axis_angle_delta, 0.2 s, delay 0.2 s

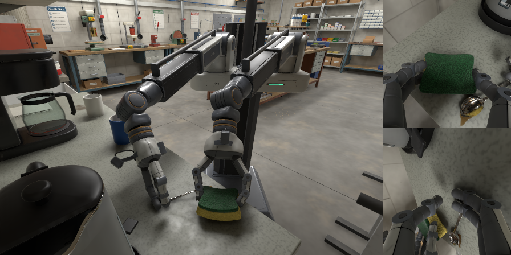R 810 -312 26, 59 40 -70, -59 -38 -72, 14, tips 0 -16 145, 12 15 147, -12 15 146. L 804 -181 41, 73 -7 -68, -12 -99 -3, 72, tips 0 46 146, 12 -41 147, -12 -44 147. Camera 1141 -223 377, -89 -6 -44, -7 100 0

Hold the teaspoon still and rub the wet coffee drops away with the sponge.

right position: -0.1 0.0 -0.5; rotation: 0.78 0.34 0.52 0.1; gripper: 2.3; thumb: 0.0 0.0 0.0; index: 0.0 0.7 0.2; middle: 0.0 1.2 0.4
left position: -0.6 -0.7 -1.6; rotation: 0.71 -0.70 -0.01 1.3; gripper: 5.7; thumb: 0.0 -0.5 0.0; index: 0.0 0.2 0.0; middle: 0.0 0.4 -0.1
